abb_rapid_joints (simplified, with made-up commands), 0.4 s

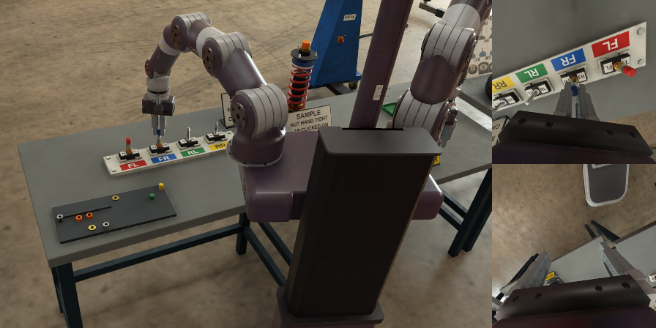R joints 40 16 22 127 0 15 -40, 269 -366 229, 0 0 -100, 0 100 0, 94. L joints 27 64 17 60 0 39 -36, 506 417 99, -1 0 -100, 16 99 0, 13. Torso joints 889. Base. Camera -859 378 1013, 78 -15 -60, -12 -99 9
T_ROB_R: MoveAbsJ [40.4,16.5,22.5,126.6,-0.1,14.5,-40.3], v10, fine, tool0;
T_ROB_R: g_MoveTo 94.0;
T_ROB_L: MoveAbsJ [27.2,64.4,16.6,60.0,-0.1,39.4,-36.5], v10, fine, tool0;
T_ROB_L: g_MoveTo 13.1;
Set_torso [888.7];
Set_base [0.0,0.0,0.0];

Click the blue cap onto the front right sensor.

T_ROB_R: MoveAbsJ [40.5,16.4,22.4,126.6,0.0,14.5,-40.4], v10, fine, tool0;
T_ROB_L: MoveAbsJ [27.2,64.6,16.7,60.1,-0.1,39.0,-36.5], v10, fine, tool0;
T_ROB_L: g_MoveTo 0.0;
Set_base [0.1,0.3,0.0];
